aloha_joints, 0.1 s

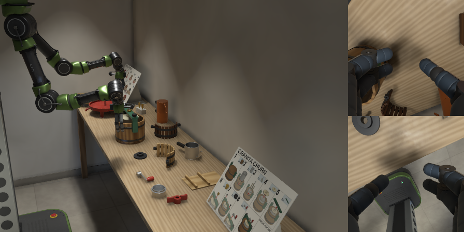R joints 22 8 99 39 -101 97, 515 -329 1026, 5 -6 -100, -35 -94 4, 44, tips 0 -31 145, 12 30 147, -12 30 147. L joints 2 31 70 -21 -76 -138, 681 268 1050, -10 -10 -99, 71 69 -14, 34, tips 0 26 146, 12 -25 146, -12 -25 147. Torso joints 816. Base. Camera 32 -2091 1753, 39 86 -34, 91 -41 2
[0.039, 0.543, 1.214, -0.364, -1.334, -2.401, 0.27, 0.000, 0.026, 0.146, 0.012, -0.025, 0.146, -0.012, -0.025, 0.147, 0.383, 0.137, 1.722, 0.673, -1.761, 1.685, 0.35, 0.000, -0.031, 0.145, 0.012, 0.030, 0.147, -0.012, 0.030, 0.147, 0.816, 0.000, 0.000, 0.000]

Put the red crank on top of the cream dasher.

[0.039, 0.543, 1.213, -0.366, -1.333, -2.401, 0.27, 0.000, 0.026, 0.146, 0.012, -0.025, 0.146, -0.012, -0.025, 0.146, 0.546, 0.084, 1.756, 0.699, -1.844, 1.490, 0.35, 0.000, -0.031, 0.146, 0.012, 0.030, 0.147, -0.012, 0.030, 0.147, 0.816, 0.000, 0.000, 0.000]
